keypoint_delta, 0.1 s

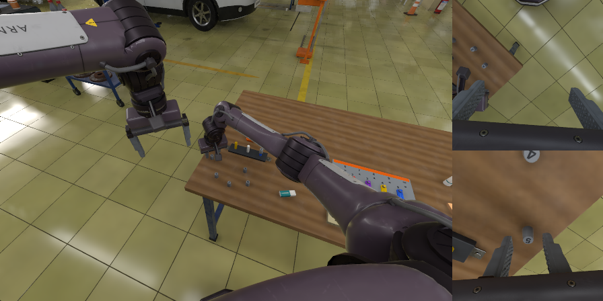R -61 650 554, -8 97 24, -94 0 -33, 38. L -161 374 346, 0 100 0, -94 0 -34, 110. Camera 690, 0 75 66, 100 0 0

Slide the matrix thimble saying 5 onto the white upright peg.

R499511502499500501499499501 L500500500500500500500500500
